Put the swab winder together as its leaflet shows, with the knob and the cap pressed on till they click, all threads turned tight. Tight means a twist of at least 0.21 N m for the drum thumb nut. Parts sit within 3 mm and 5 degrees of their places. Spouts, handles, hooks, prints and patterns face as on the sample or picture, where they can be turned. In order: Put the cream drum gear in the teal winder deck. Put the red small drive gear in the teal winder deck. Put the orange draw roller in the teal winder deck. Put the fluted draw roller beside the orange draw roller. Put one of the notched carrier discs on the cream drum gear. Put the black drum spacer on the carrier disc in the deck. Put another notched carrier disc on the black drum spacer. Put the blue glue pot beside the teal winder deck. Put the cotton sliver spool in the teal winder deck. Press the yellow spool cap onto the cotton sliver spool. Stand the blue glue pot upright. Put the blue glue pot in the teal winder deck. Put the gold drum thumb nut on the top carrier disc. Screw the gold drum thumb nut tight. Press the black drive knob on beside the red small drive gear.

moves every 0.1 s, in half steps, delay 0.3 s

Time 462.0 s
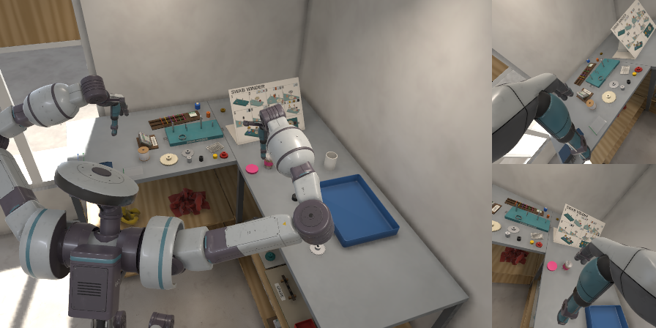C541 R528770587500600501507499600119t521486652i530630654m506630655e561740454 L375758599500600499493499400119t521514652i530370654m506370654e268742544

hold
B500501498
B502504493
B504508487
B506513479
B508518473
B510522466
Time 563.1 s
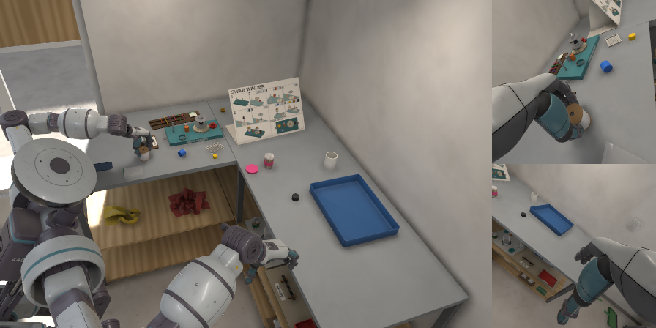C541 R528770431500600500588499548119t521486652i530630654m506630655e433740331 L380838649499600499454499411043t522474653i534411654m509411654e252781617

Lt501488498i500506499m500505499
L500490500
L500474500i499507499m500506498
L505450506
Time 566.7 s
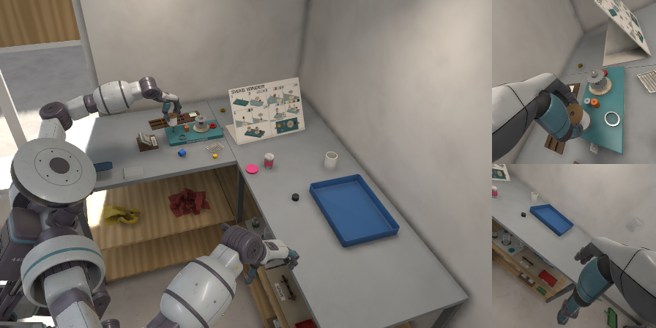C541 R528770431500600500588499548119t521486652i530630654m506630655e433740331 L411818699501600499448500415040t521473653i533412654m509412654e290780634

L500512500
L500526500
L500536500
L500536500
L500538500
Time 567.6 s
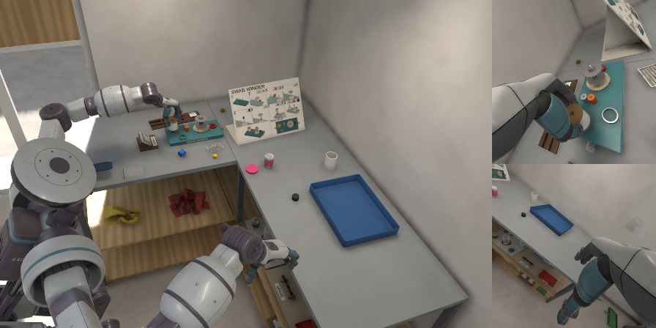C541 R528770431500600500588499548119t521486652i530630654m506630655e433740331 L411827699501600499448500415040t521473653i533412654m509412654e289782634

Lt500501500i500499500m500499500
L500500500
Lt500501500i500499500
Li500499500m500499500
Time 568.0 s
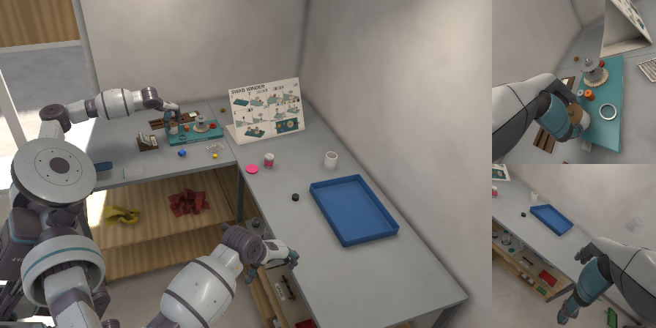C541 R528770431500600500588499548119t521486652i530630654m506630655e433740331 L410832699501600499448500415041t521473653i534412654m509412654e288783634

Lt500503500i500497500m500497500
Lt501506500i500494500m500494500
hold
Lt500503500
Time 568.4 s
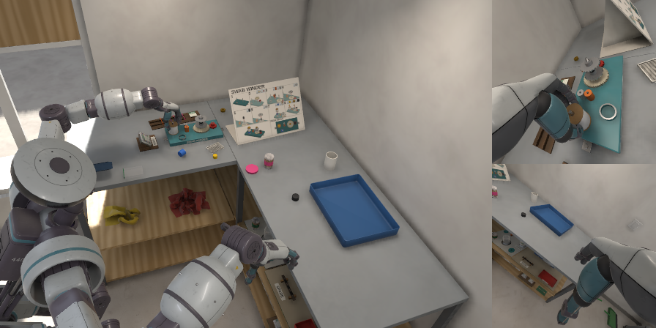C541 R528770431500600500588499548119t521486652i530630654m506630655e433740331 L410832699501600499448500415044t521475653i534410655m509411654e289783634

hold
Lm500499500
hold
hold
hold
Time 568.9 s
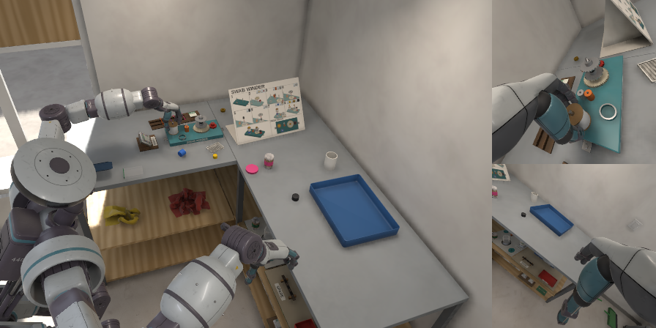C541 R528770431500600500588499548119t521486652i530630654m506630655e433740331 L410832699501600499448500415056t521480653i534404655m509404654e289783634

L500478500
L502456499
L514444492500502500500e514484505
L531452478500506500500
L555470460501508502500
L576490444500510503500
L587504436498512501500
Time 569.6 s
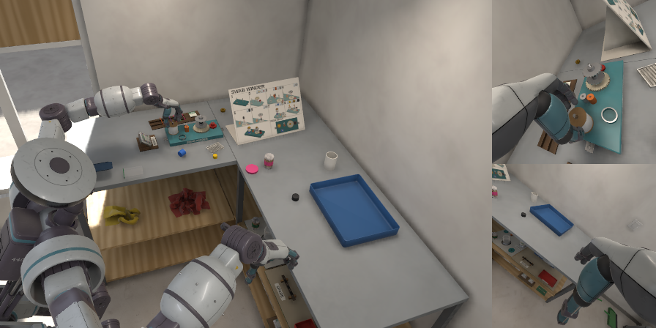C541 R528770431500600500588499548119t521486652i530630654m506630655e433740331 L411825698501600499448500415056t521480653i534404655m509404654e290781634

L590510434500512500500t500498500i500502500m500501500
L589516432500512500500t500495500i500505500m500505500e559498508
L589520432500512500500t500491500i500509500m500508500e566498507
L589522435500510500500t500489500i500510500m500510500e566500505
